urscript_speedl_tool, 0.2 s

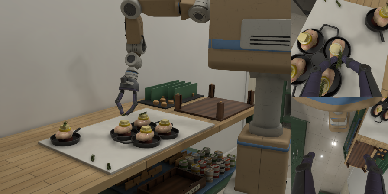R 565 8 1549, 0 100 0, -90 0 43, 126, tips 0 -74 146, 0 74 147. L -89 433 1482, -15 89 -43, -94 0 34, 9, tips 0 14 147, 0 -12 147. Base. Camera 544, 0 24 97, 100 0 0

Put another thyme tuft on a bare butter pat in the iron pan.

speedl(in_tool([0.001, -0.002, 0.000, 0.00, 0.00, 0.00]), a=5) # right
rq_move(0) # right
set_thumb([0.000, 0.000, 0.000]) # right
set_index([0.000, 0.000, 0.000]) # right
speedl(in_tool([0.098, -0.053, 0.076, -0.36, 0.03, 0.72]), a=5) # left
rq_move(255) # left
set_thumb([0.000, 0.000, 0.000]) # left
set_index([0.000, 0.000, 0.000]) # left
set_base([0.000, 0.000, 0.00])
